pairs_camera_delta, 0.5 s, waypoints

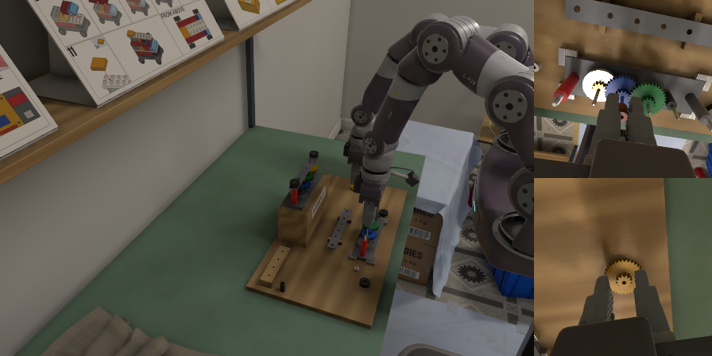R 280 1 1358, 1 84 54, 39 -50 77, 24. L 263 104 1118, 1 84 54, 39 -50 77, 10. Base. Camera 789, -1 -84 -54

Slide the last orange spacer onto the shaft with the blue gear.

R: position x=+0 y=+13 z=+9 rotation rx=+0.2 ry=-0.2 rz=+0.3 | L: position x=+0 y=+17 z=+11 rotation rx=+0.3 ry=-0.6 rz=+0.2 grip=-10 | base forward=+0 left=+0 turn_left=+0.0
